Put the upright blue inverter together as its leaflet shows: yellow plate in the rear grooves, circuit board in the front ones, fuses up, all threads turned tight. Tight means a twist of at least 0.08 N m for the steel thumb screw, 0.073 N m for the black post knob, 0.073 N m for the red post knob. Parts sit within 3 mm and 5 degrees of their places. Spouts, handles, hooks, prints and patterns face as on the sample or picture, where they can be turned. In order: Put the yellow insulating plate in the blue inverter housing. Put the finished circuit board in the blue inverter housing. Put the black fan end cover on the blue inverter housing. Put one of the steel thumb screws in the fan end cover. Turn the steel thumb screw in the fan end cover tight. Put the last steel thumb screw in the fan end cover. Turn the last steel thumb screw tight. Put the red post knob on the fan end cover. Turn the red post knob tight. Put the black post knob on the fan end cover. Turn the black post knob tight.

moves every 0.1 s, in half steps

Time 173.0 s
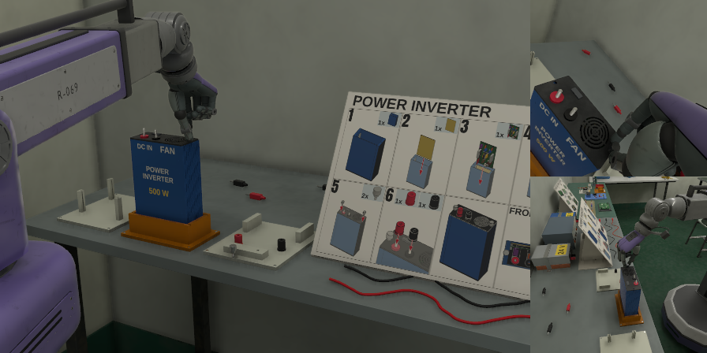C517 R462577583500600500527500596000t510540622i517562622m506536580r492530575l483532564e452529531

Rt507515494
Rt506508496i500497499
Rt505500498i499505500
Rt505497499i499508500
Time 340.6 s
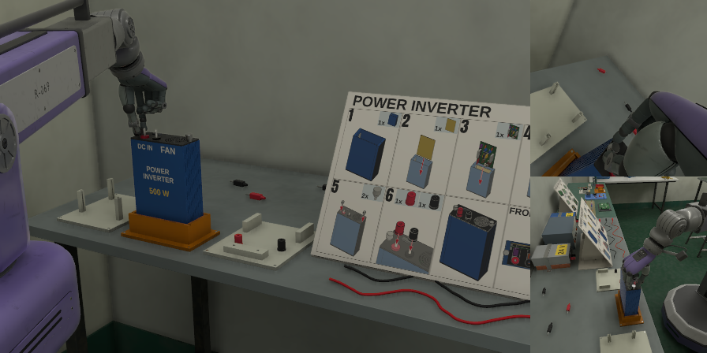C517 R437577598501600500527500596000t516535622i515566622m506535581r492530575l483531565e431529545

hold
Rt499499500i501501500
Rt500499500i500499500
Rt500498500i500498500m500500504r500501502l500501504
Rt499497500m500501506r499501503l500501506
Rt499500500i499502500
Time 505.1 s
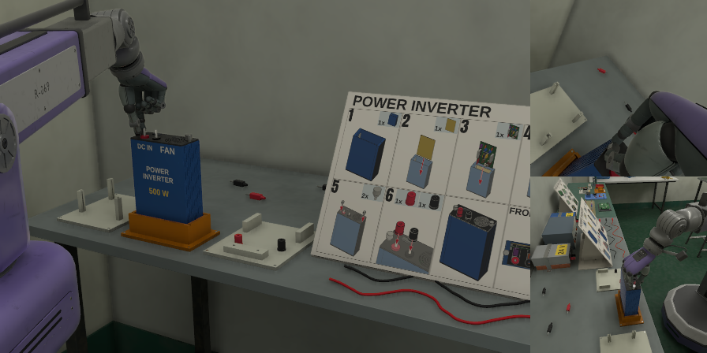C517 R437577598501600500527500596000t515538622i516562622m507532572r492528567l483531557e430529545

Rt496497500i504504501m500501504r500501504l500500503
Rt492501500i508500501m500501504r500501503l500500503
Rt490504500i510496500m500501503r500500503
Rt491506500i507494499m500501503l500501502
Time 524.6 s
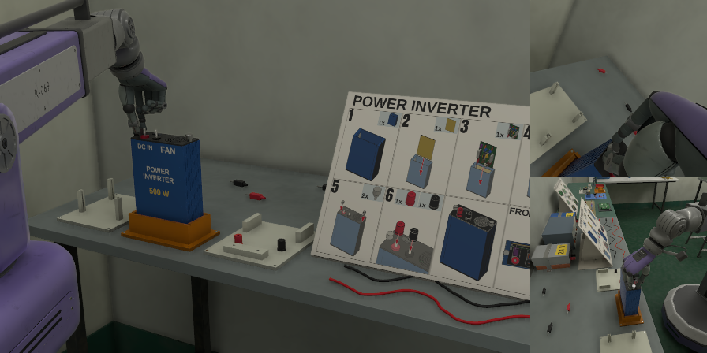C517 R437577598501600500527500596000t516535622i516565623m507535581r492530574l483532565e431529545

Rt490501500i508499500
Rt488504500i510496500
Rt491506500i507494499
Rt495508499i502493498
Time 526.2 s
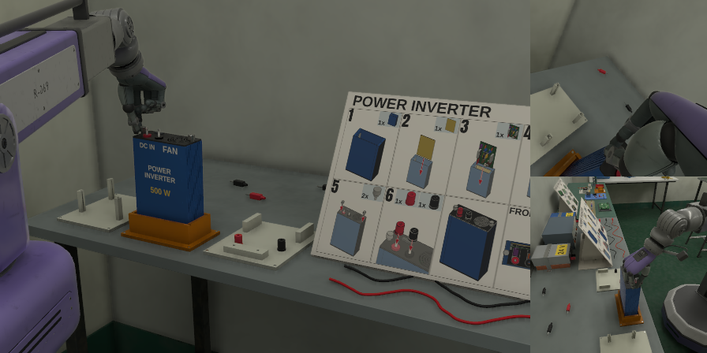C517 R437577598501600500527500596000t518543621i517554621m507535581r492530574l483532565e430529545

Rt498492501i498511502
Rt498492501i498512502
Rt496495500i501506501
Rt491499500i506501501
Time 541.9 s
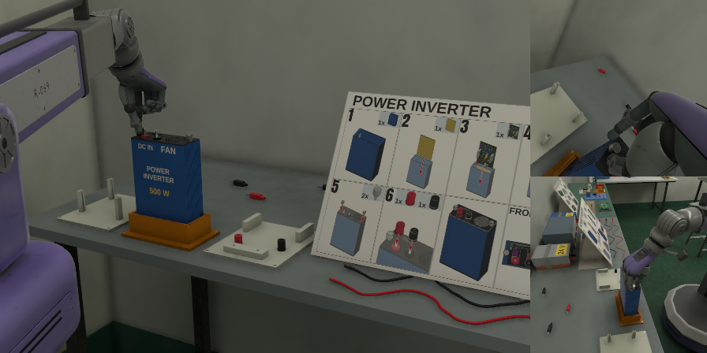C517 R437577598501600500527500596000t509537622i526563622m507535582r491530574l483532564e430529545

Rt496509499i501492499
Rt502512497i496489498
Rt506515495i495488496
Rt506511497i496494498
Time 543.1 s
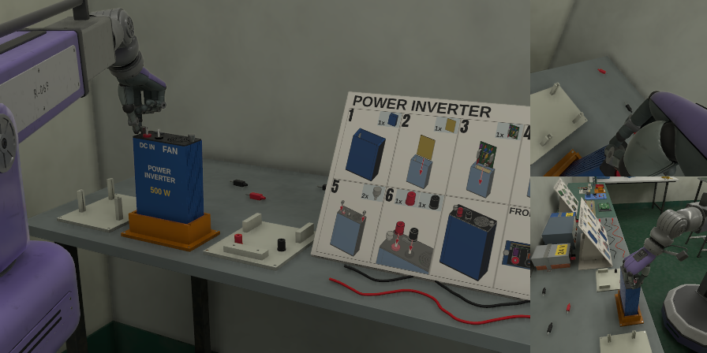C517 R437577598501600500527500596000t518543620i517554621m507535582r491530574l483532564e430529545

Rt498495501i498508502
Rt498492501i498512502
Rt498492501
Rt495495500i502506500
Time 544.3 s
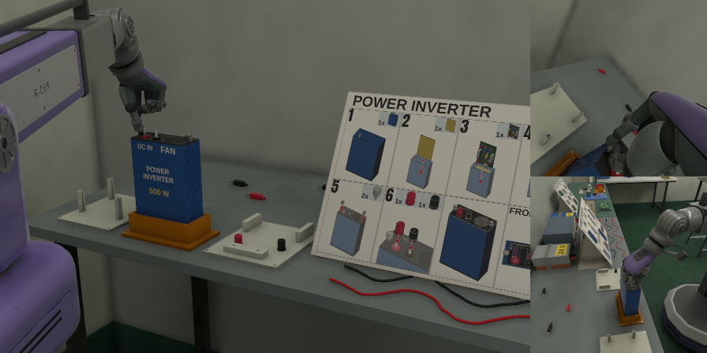C517 R437577598501600500527500596000t509539623i523556621m507536582r491530574l483532564e430529545

Rt508511496
Rt508512495i498494498
Ri497493498
Rt508513494
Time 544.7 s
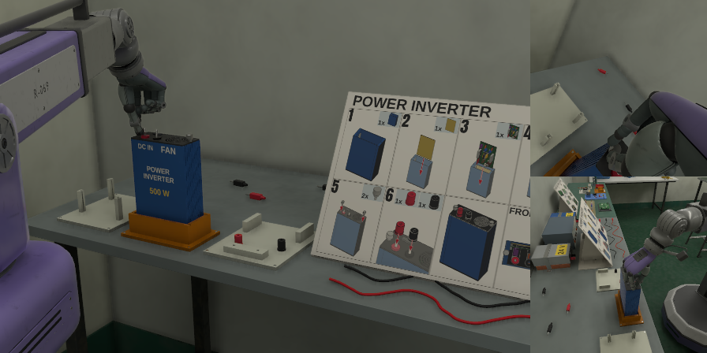C517 R436577598501600500526500596000t512539622i521556621m507535582r491530574l483532564e430529545

Ri497492497
Rt506514494
hold
Rt498496501i498508502
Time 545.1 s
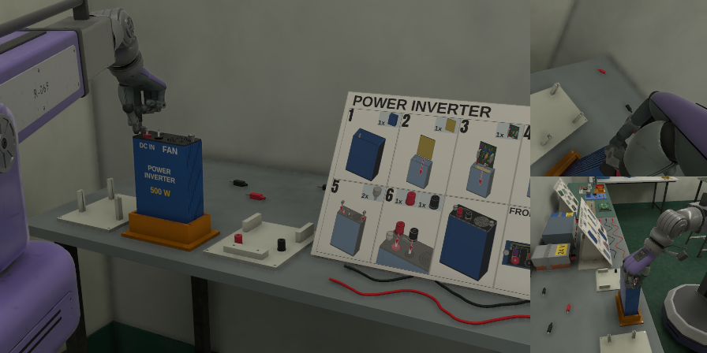C517 R437577598501600500527500596000t518543620i518555621m507535582r491530574l483532564e430529545

Rt498493501i498510502
Rt498491501i498511502
Rt496494500i500506500
Rt492499500i505502500
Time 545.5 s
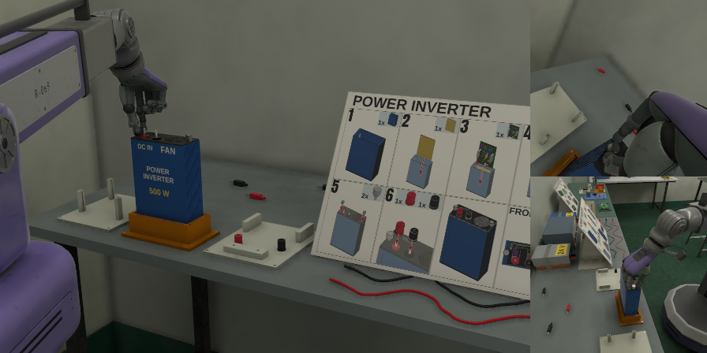C517 R437577598501600500527500596001t515534621i516566623m507534582r491530574l483532564e431529545

Rt489503500i509498500
Rt489506500i510495500
Rt492507499i506494499
Rt497509498i500492498
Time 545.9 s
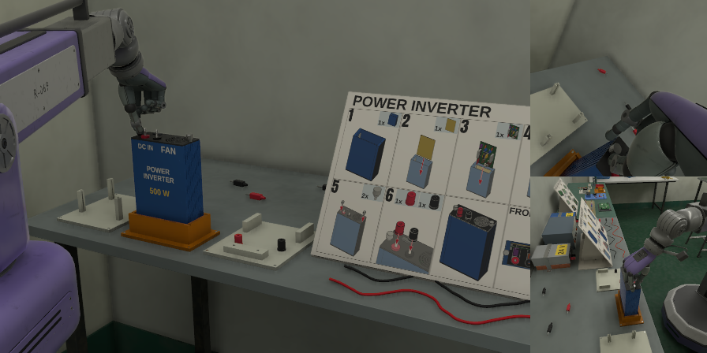C517 R437577598501600500527500596000t509538622i527560622m507535582r491530574l483532564e430529545

Rt503513497i495488497
Rt506515496i495488497
Rt507511497i497494499
hold
Rt506512495i497495498
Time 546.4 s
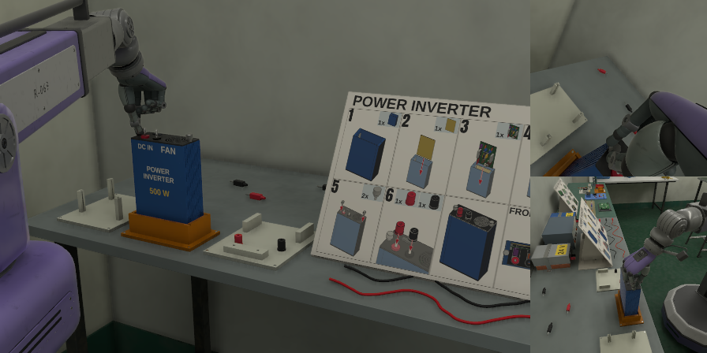C517 R437577598501600500527500596000t512539623i523555621m507536582r491530574l483532564e430529545

Rt506512495i497494498
Rt507513494
Rt506513494i497493498
Rt504512494
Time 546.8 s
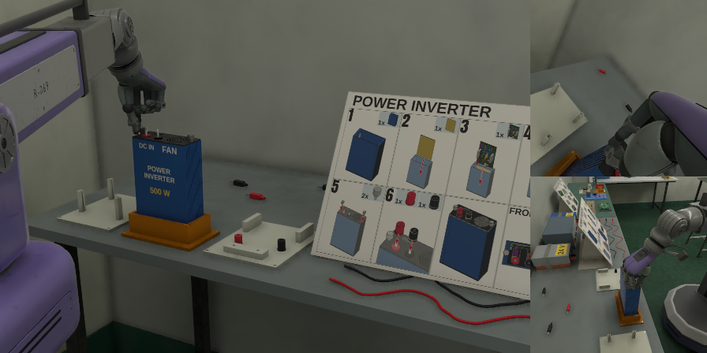C517 R436577598501600500527500596000t518542621i518554621m507535582r491530574l483532564e430529545

hold
hold
Rt498495501i498509502
Rt498491501i498512502
Rt497492500i498512501
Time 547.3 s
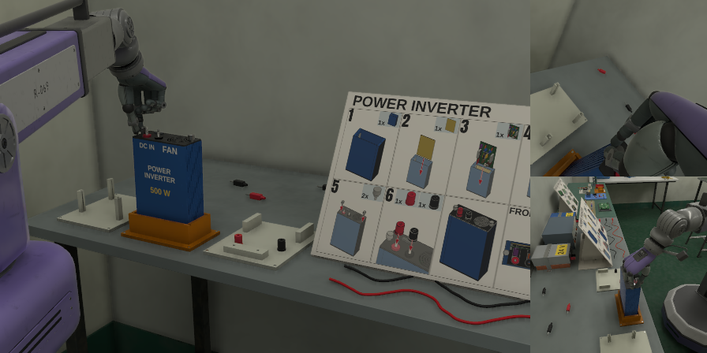C517 R437577598501600500527500596000t518539621i516561622m507535582r491530574l483532564e430529545

Rt494496500i503505500
Rt490501500i508500499
Rt488504500i510496499
Rt491506500i508494500
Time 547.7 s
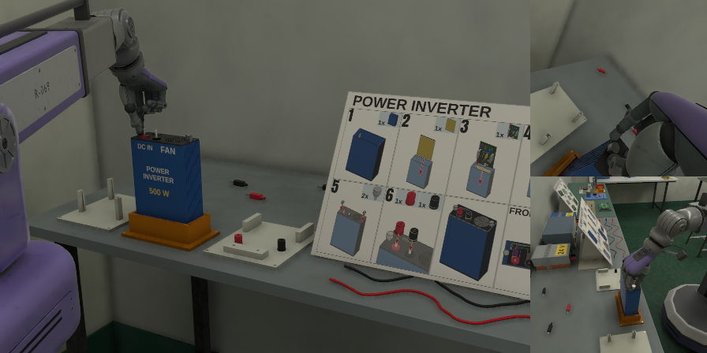C517 R437577598501600500527500596000t508537621i523565622m507534582r491530574l483532564e431529545

Rt497507500i502493500
Rt504511498i497490498
Rt508515496i495487496
Rt509512497i496493498
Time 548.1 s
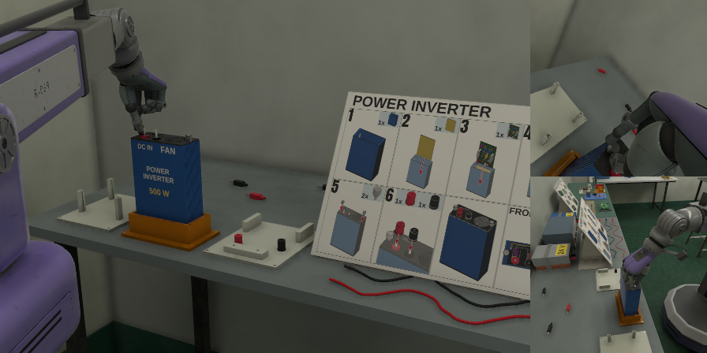C517 R437577598501600500527500596000t508539622i524556621m507536583r491530574l483532564e430529545

Rt508511497
Rt508511496i497494498
Rt508512495
Ri497493497
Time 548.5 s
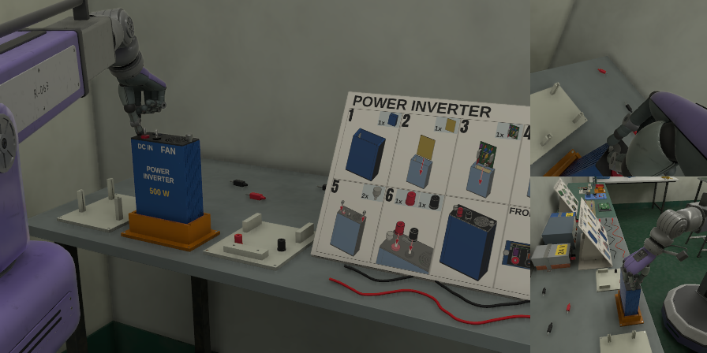C517 R437577598501600500527500596000t511539622i522557622m507536582r491530574l483532564e430529545

Rt508513494i497492497
Ri497491497
Rt507514494
hold
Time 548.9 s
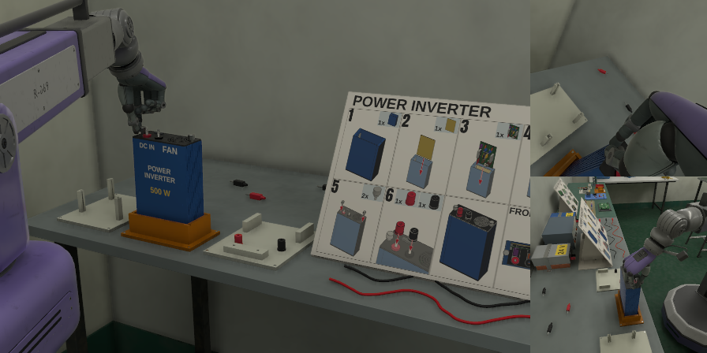C517 R437577598501600500526500596000t518543620i518554621m507535582r491530574l483532564e430529545

Rt498496501i498508502
Rt498492501i498511502
Rt498491501i498511501
Rt495495500i501506500
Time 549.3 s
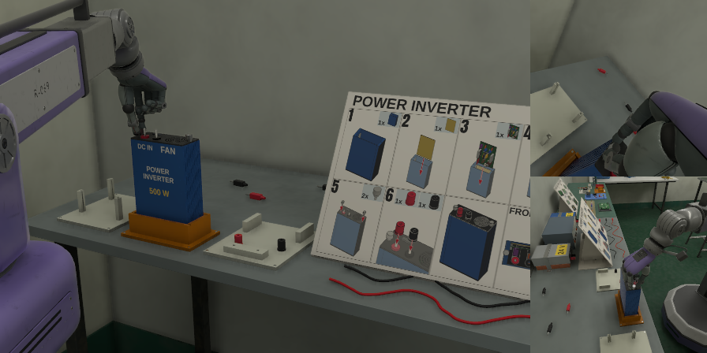C517 R437577598501600500527500596000t517536621i516564623m507534582r491530574l483532564e430529545

Rt491499500i506501500
Rt488503500i510497499
Rt489506500i510495499
Rt493507499i505494499
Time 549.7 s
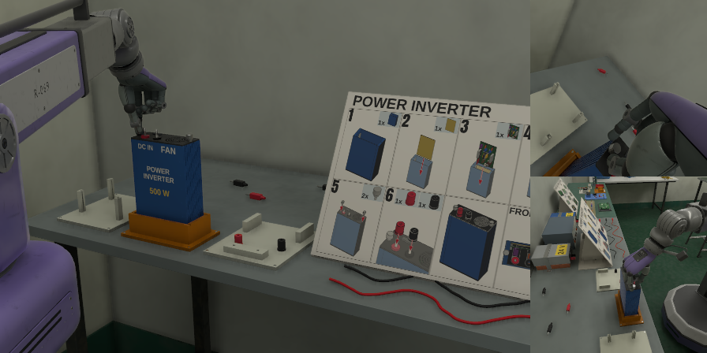C517 R437577598501600500527500596000t509536622i525563622m507535582r491530574l483532564e430529545

Rt499510498i499491499
Rt504514496i495488497
Rt506515496i495488497
Rt507511497i497495498
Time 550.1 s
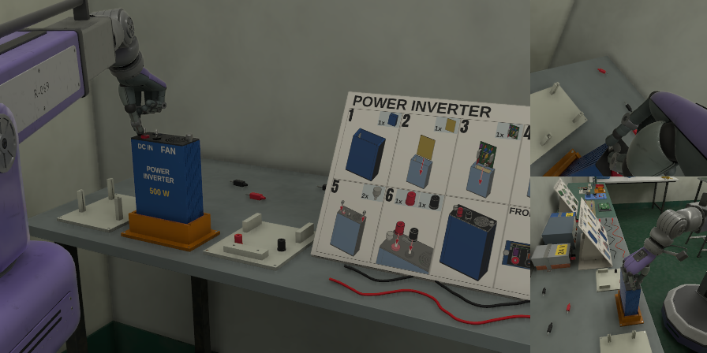C517 R437577598501600500527500596000t510539623i524555621m507536582r491530574l483532564e430529545

hold
Rt506512495i497495498
Rt506512495
Rt507513494i497494498
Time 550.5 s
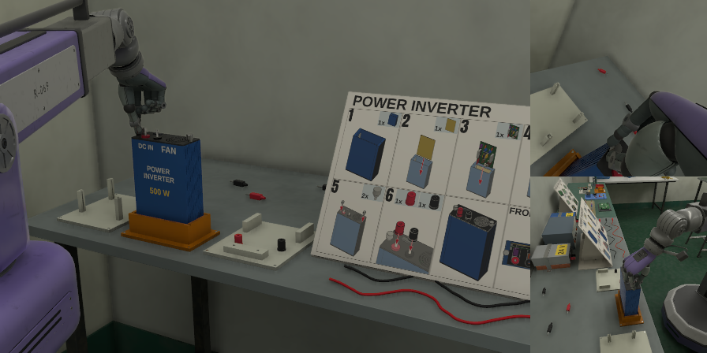C517 R437577598501600500527500596000t513539622i521555621m507536582r491530574l483532564e430529545

Rt506513494i497493498
hold
hold
hold
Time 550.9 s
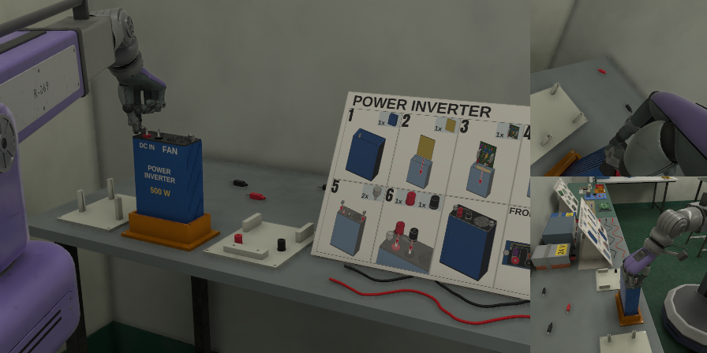C517 R437577598501600500527500596000t518543621i518554621m507535582r491530574l483532564e430529545

Rt498494501i498510502
Rt498491501i498513502
Rt497492500
Rt493496500i504504500
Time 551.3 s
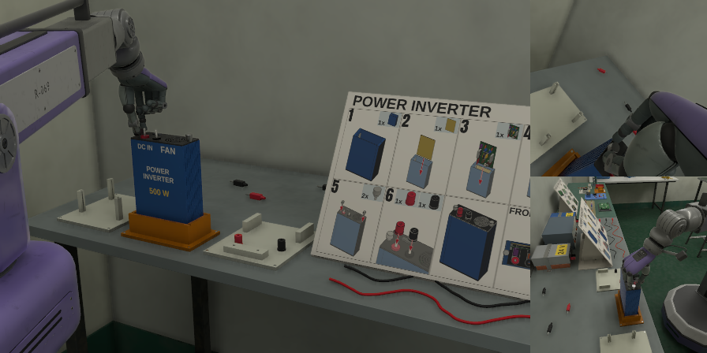C517 R437577598501600500527500596000t516535621i516566623m507534582r491530574l483532564e431529545

Rt489501500i508498500
Rt488505500i510495499
Rt491507499i507494499
Rt496509499i501493499
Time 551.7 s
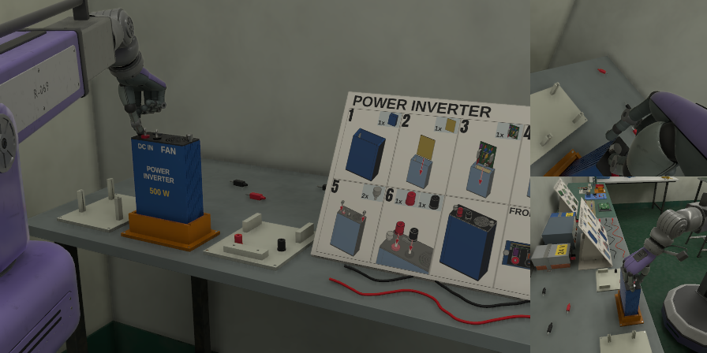C517 R437577598501600500527500596000t508538622i527561622m507535582r491530574l483532564e430529545

Rt502512498i496489498
Rt506515496i495488497
Rt507511497i497494498
Ri497495498
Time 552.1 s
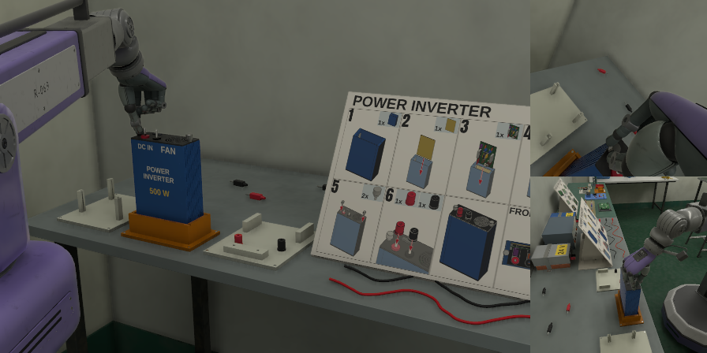C517 R437577598501600500527500596000t511539623i523555621m507536582r491530574l483532564e430529545

Rt506512495
Rt506512495i497494498
Rt506512494
Rt506513494i497493498
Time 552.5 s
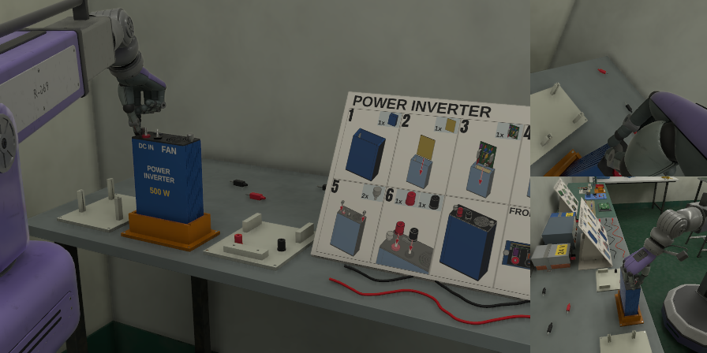C517 R436577598501600500527500596000t516541622i520556621m507535582r491530574l483532564e430529545

Rt504512494
Ri498493498
Rt502510495
Rt498495501i498509502
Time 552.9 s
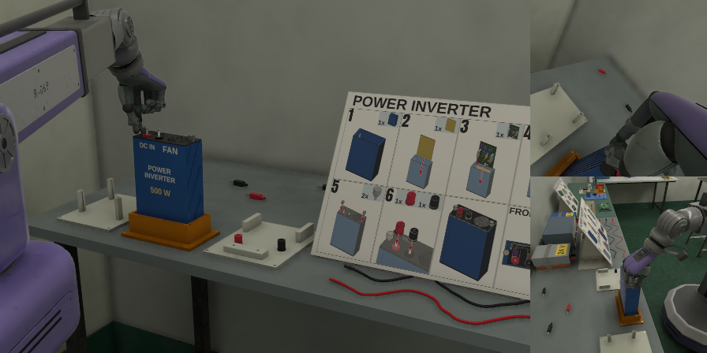C517 R437577598501600500527500596000t518543620i517554621m507535582r491530574l483532564e430529545

Rt498492501i498512502
Rt498492501i498512501
Rt495495500i502505500
Rt490500500i507500500
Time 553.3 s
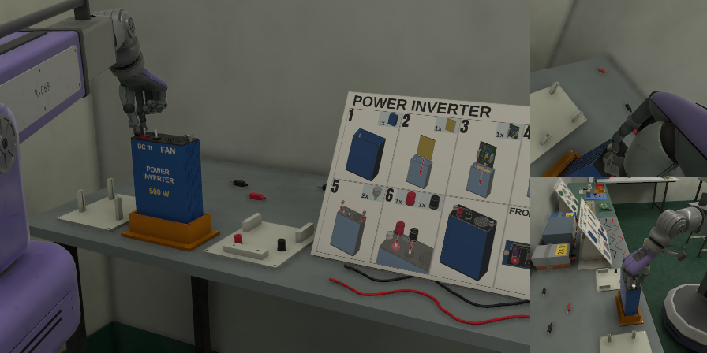C517 R437577598501600500527500596001t514535621i517566623m507534582r491530574l483532564e431529545

Rt488504500i511496499
Rt489506500i509495500
Rt494507499i503494499
Rt502510498i497490498
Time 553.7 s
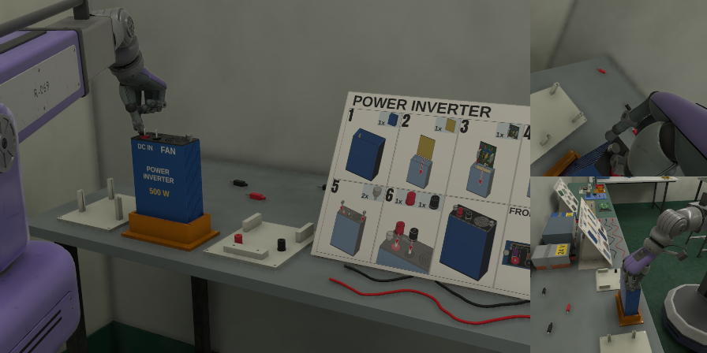C517 R437577598501600500527500596000t506538622i526560622m507536582r491530574l483532564e430529545

Rt507514497i495487497
Rt510512498i496492498
Rt508511497
Rt508511496i497494498
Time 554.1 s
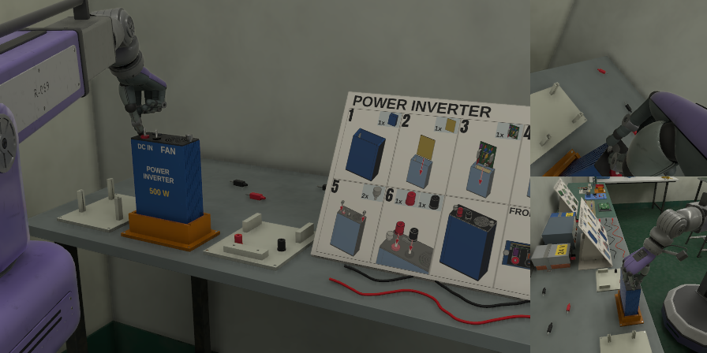C517 R437577598501600500527500596000t510539623i523556621m507536582r491530574l483532564e430529545

Rt508512495i497494498
Rt508513495
Rt508513494i497492497
Ri497492497
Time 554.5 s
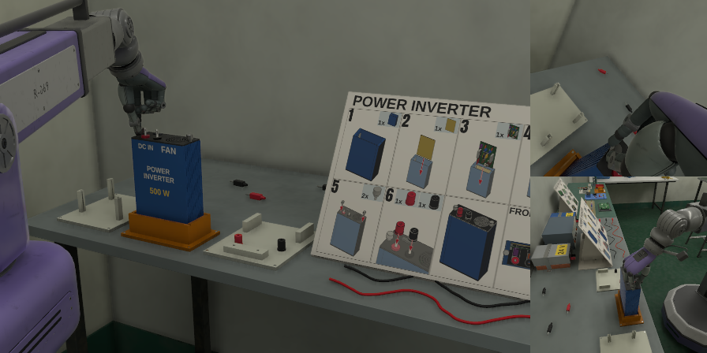C517 R436577598501600500526500596000t515540622i519556621m507535582r491530574l483532564e430529545

Rt507514493
Rt503512494
Rt498509496
Rt498503498i499500500
Rt498494500i498509501
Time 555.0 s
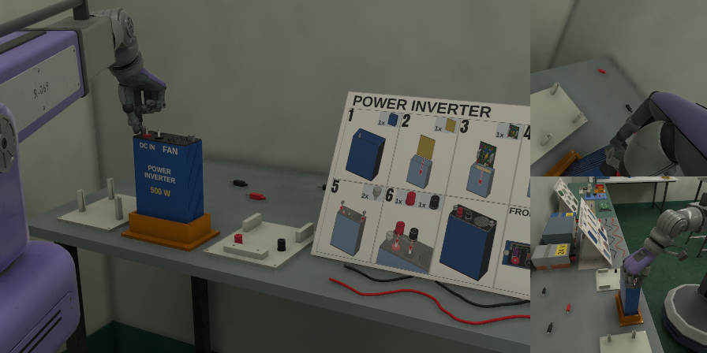C517 R437577598501600500527500596000t518543620i517555621m507535582r491530574l483532564e430529545

Rt498491501i498512501
hold
Rt498496501
hold
Rt499499500
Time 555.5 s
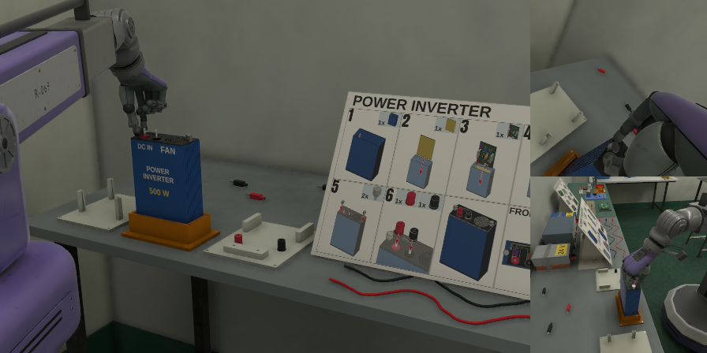C517 R437577598501600500527500596001t516534621i515567622m507534582r491530574l483532564e431529545

Ri500499500
Rt499498501i500498501m500501503r500501502l500500504
Rt499497501i500496501r500501503l499500505
Ri501495500m499501503l499500503
Rt500495500i500503500m499501502l500501502
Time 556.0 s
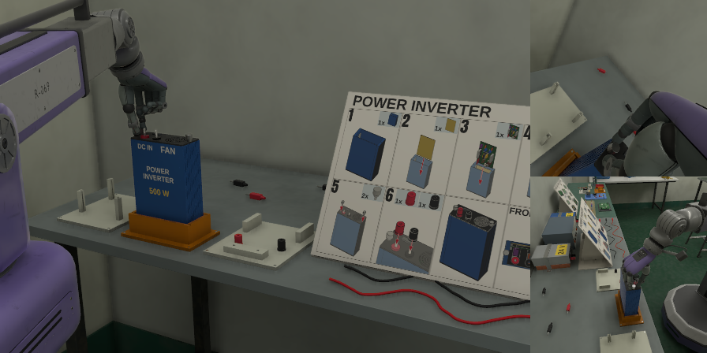C517 R437577598501600500527500596003t515532622i516563622m506535585r491531577l482532568e430529545

R502500498t500493500i499508501m500501502r500500501l500501502
Rt500502500i499503500
R504500500t500506500i500502500
Rt500506500
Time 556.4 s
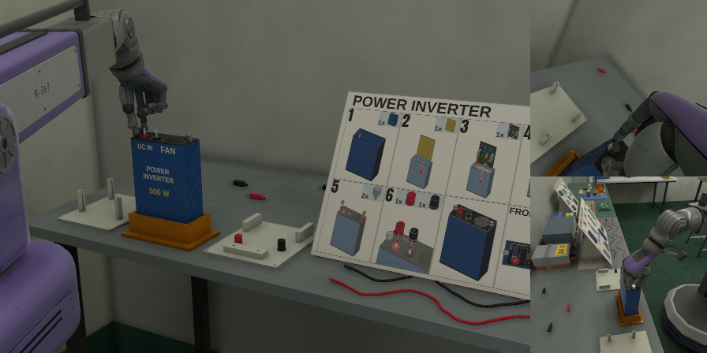C517 R437577598501600500527500596006t515531622i515568623m506536587r491531578l482533570e431529545

R502498498t500505500i500502500
Rt500504500i500502500
Rt500504500i500503500
Rt500503500
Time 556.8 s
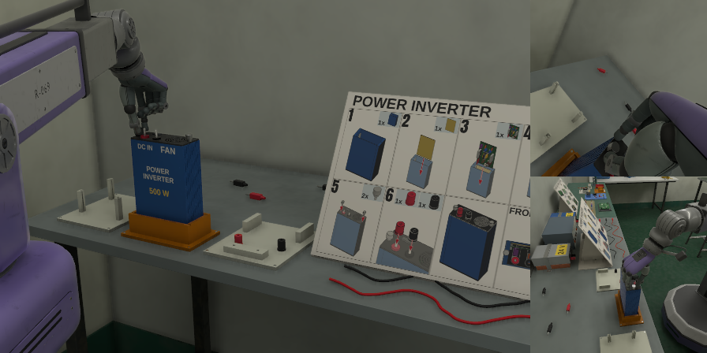C517 R437577598501600500527500596002t515536622i515571623m507536587r491531578l482533570e431529545

Rt500504500i500503500
Rt500502499i500499500r500500499
Rt501511495i501488499m500499497r500499497l501499498
Rt503521489i503477495m500498496r500499496l501499496
Rt504527485i504472491m500498496r500499496l502499496
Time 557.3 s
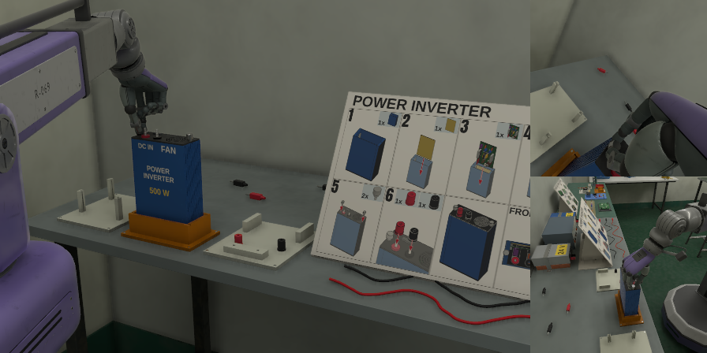C517 R437578598501600500527500596000t515541620i516563622m506536585r491530576l482532567e431529545

Rm500498496r500499496l502500496
Rt504526486m500498496r500499496l501500496
Rm500498496r500499496l501499496
Rm500498496r500499496l501499496
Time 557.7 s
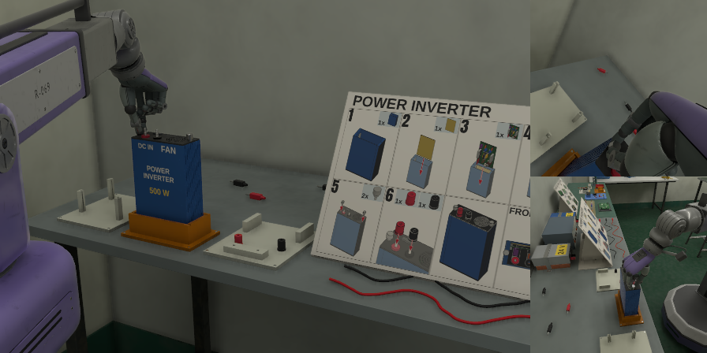C517 R437577598501600500527500596000t515541620i516563622m506535582r492529571l484531562e431529545

Rm500499496r500499496l500500496
Rm500499496r500499496l500500497
Rm500499496r500499496l500500497
Rm500499496r500500496
R502498498500504500500m500499496
